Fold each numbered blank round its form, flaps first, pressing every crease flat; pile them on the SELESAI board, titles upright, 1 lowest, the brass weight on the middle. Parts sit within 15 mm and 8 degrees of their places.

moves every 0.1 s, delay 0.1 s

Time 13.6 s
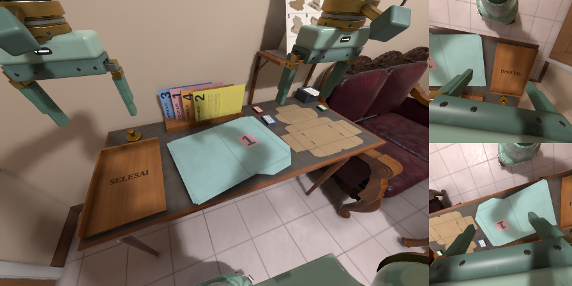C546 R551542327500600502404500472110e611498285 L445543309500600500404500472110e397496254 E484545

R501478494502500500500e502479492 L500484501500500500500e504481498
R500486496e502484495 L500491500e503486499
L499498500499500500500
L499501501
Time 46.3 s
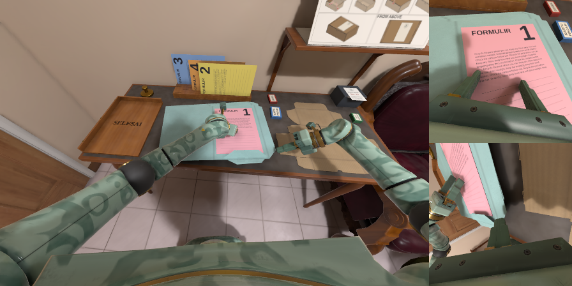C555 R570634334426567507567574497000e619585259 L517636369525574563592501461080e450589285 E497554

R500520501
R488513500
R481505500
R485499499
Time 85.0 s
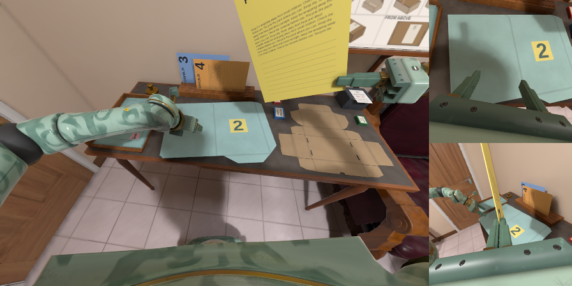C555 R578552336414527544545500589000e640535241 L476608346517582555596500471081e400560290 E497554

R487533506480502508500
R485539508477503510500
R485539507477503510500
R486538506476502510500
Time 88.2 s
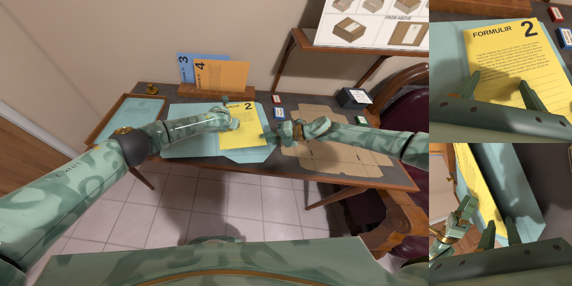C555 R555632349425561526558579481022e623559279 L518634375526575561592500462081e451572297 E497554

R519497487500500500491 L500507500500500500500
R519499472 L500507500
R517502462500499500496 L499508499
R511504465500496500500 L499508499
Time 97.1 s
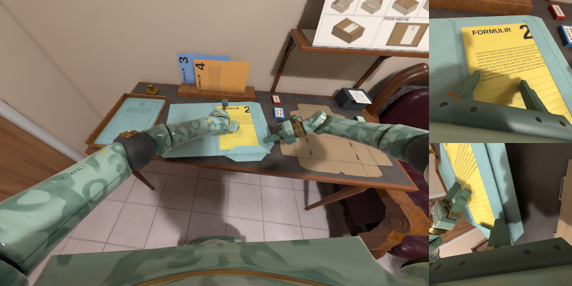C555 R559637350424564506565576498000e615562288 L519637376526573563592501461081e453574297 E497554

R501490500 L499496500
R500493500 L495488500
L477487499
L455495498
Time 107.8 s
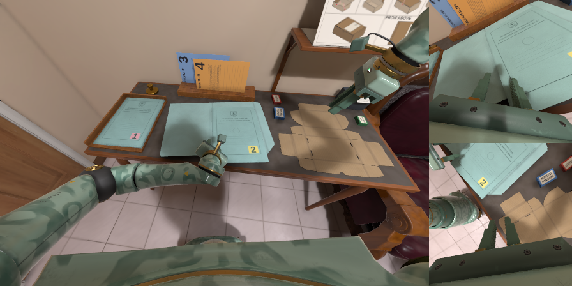C555 R589575334477597512546500589019e634529263 L499629338501554584575555464041e428592281 E497554

L501494477511500528500
L502494477511501528510
L503494478511501528500
L503493478511500527510
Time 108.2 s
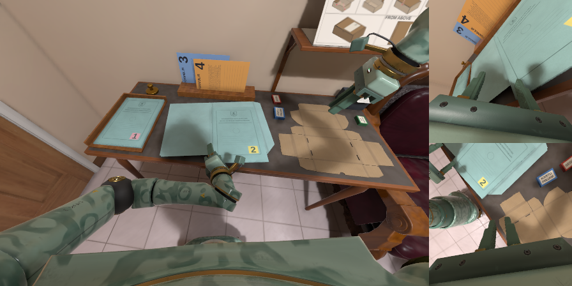C555 R589575334477597512546500589019e634529263 L500626328483536592544586475062e438599276 E497554

L503493477510500527500
L503494478510501525500
L502497487506501515500
L501499496502500505500
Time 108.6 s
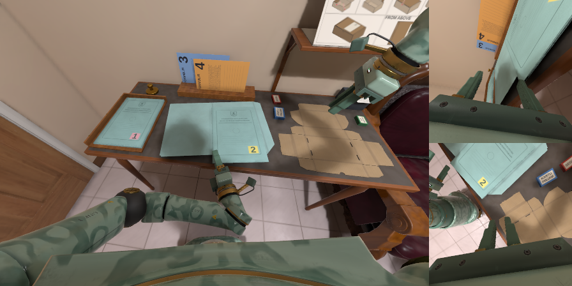C555 R589575334477597512546500589019e634529263 L502623318474511596505599490072e445603270 E497554

hold
hold
L499515501
L499527503
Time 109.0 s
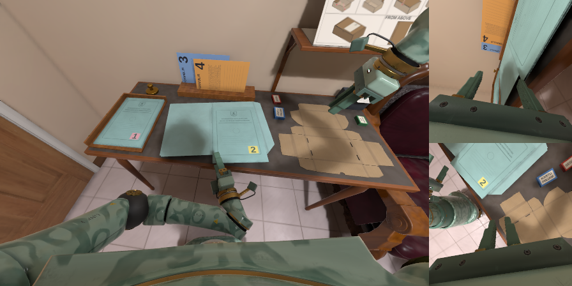C555 R589575334477597512546500589019e634529263 L502623317474508596500600491072e446604269 E497554

L499521510
L500509516e505492511
L500503518
L500500516
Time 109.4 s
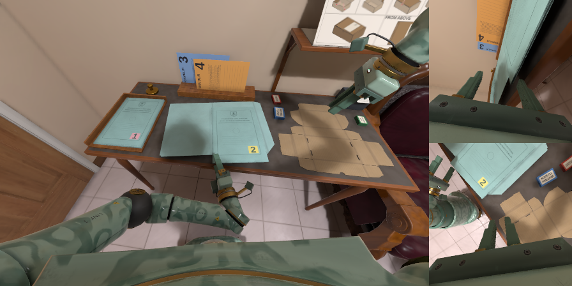C555 R589575334477597512546500589019e634529263 L502631321474508596500600492072e448602271 E497554

L499499509
hold
L500500500
hold
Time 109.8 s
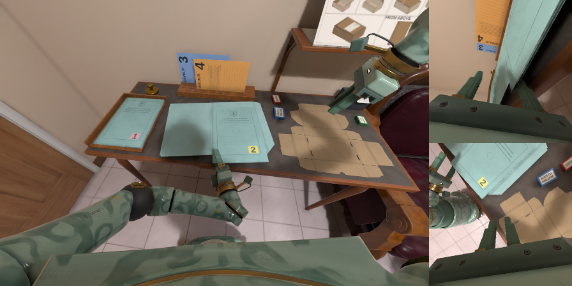C555 R589575334477597512546500589019e634529263 L502631326474508596500600491072e449600274 E497554

L500500500500500500460
L500500500500500500460
L500499500500500500460
L500499499500500500464
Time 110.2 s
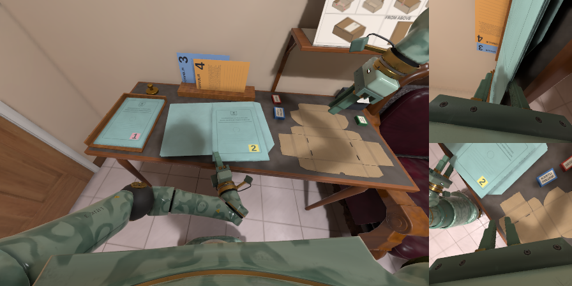C555 R589575334477597512546500589019e634529263 L502631326474508596500600491030e449600274 E497554

hold
hold
hold
hold
L496496500
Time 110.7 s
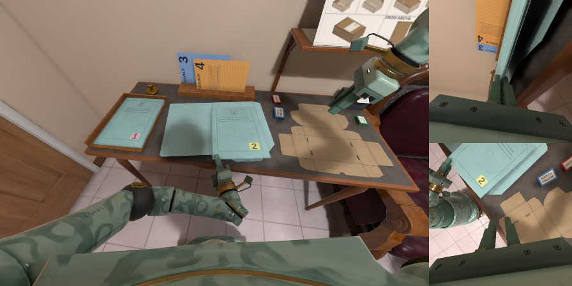C555 R589575334477597512546500589019e634529263 L502631326474508596500600491004e449600274 E497554

L491491499
L485488499
L479487498
L471487497
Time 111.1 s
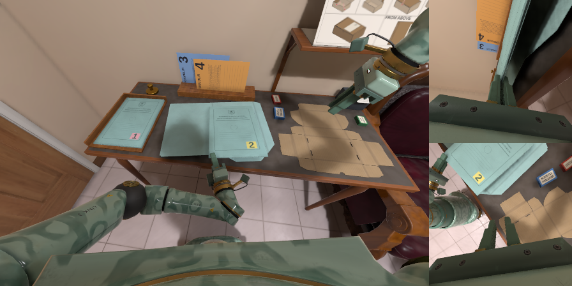C555 R589575334477597512546500589019e634529263 L497627326474510596500600490004e444600274 E497554

L465487498
L462490499
L459493500
L459495502501500500500e462487503
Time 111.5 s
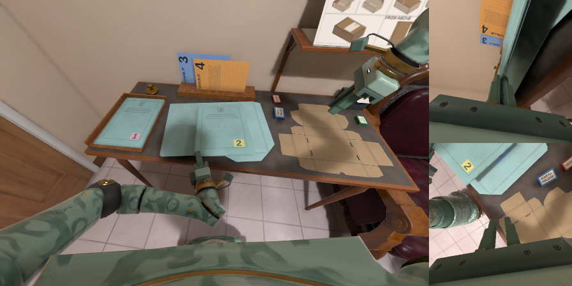C555 R589575334477597512546500589019e634529263 L482623325474510596500600490004e428599275 E497554

L459497504
L459498506501501500500
L459499508
L460499509501501499500
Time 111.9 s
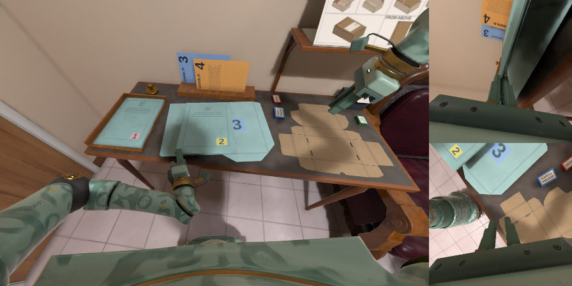C555 R589575334477597512546500589019e634529263 L463622327476509597500600490004e411591276 E497554

L460500510500501499500
L460500511500501500500
L460500510501501500500e474473500
L460500510501501500500
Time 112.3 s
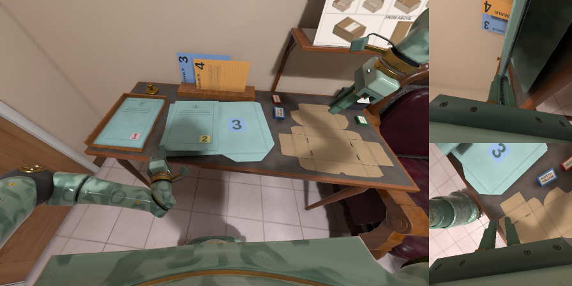C555 R589575334477597512546500589019e634529263 L445622331478510597500600490004e397580276 E497554

L460499510500501500500
L459500510500501500500
L459500510501501500500
L460499510501501500500e478483483
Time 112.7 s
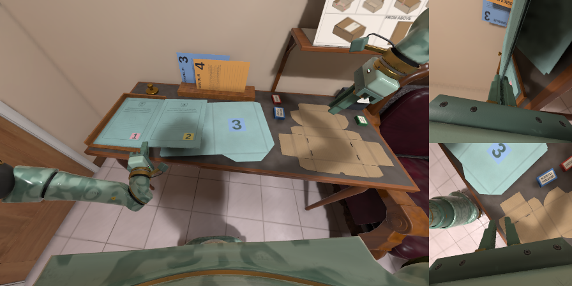C555 R589575334477597512546500589019e634529263 L427622336481510598500600490004e387569274 E497554

L460499510500501499500e478488477
L459500510500502500500e480490476
L460500510e483492477
L460499510501501500500e486492480
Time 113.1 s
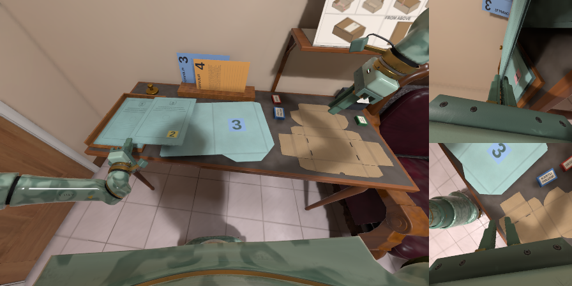C555 R589575334477597512546500589019e634529263 L409623340484510598499599490004e378562265 E497554

L460500509501501499500
L460500510500502500500
L460500510e492493488
L459500509500501500500
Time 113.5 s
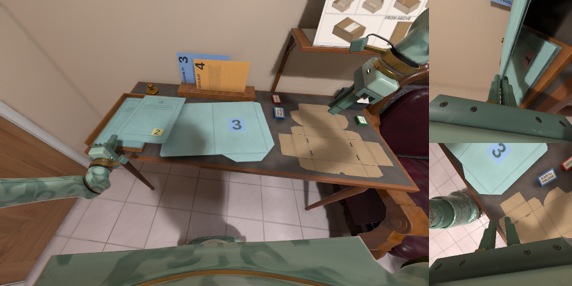C555 R589576334477597512546500589019e634529263 L391623345487510599499599490004e373558259 E497554

L459502508
L459503508500500499500
L460504506
L465504505500500500500
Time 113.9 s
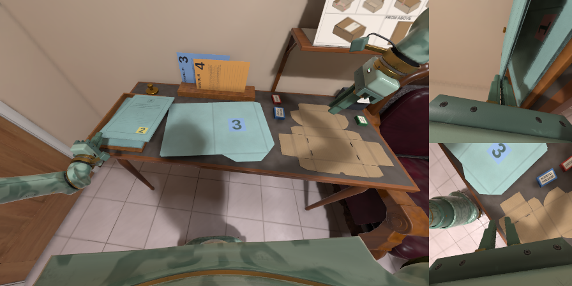C555 R589575334477597512546500589019e634529263 L373624348488511599499599489004e371557256 E497554

L471503504
L479502503499499500500
L486502501
L492500500
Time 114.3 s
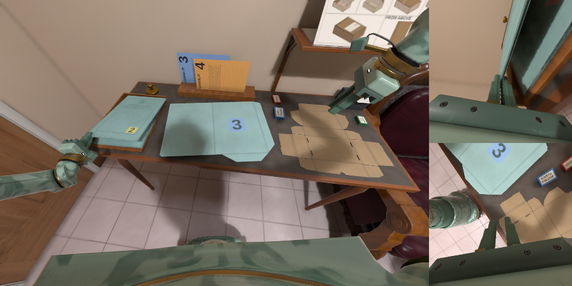C555 R589575334477597512546500589019e634529263 L361625350488512598499599487004e371558256 E497554

hold
L500499500
hold
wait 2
L495504500501500499500
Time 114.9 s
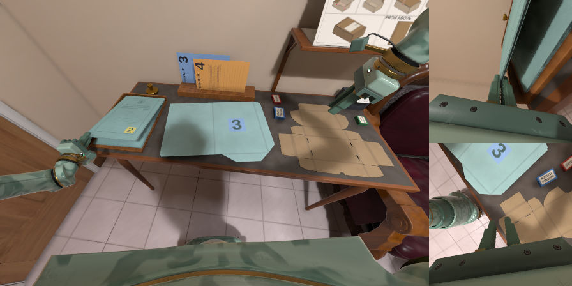C555 R589575334477597512546500589019e634529263 L360626350487512598499599487004e372558256 E497554

L491508500501499499500
L493508501501499500500
L497507502500500500515
L499504501500500500500
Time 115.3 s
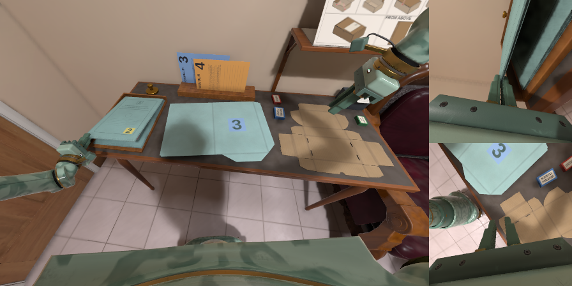C555 R589575334477597512546500589019e634529263 L358628350487512598499599488004e373561258 E497554

hold
hold
L500500499500500500520
hold
